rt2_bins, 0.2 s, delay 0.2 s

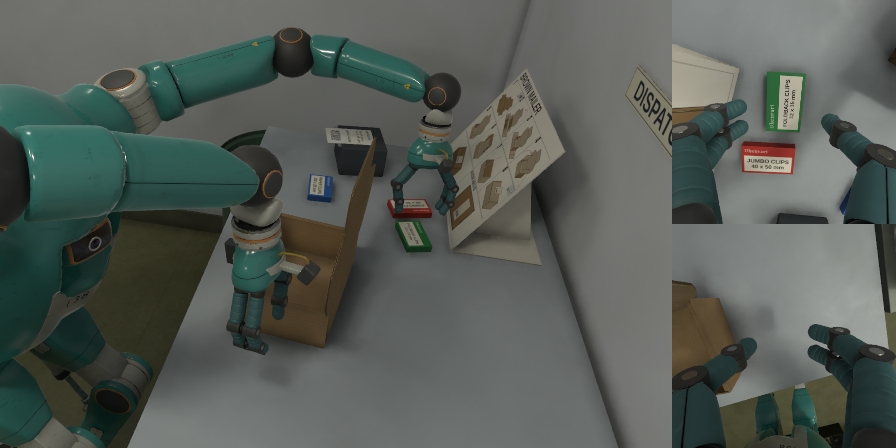R 480 -113 938, 13 -2 -99, -17 -99 0, 50, tips 0 -36 145, 12 31 146, -12 32 146. L 655 363 884, 5 -13 -99, -91 -41 1, 74, tips 0 47 146, 12 -44 147, -12 -44 147. Base. Camera 635 -673 1537, -12 81 -58, 97 22 12

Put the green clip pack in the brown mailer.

0 128 128 128 128 128 128 154 128 128 128 128 130 128 128 129 128 128 128 110 128 127 127 133 128 125 128 128 130 128 128 130 128 128 128 128
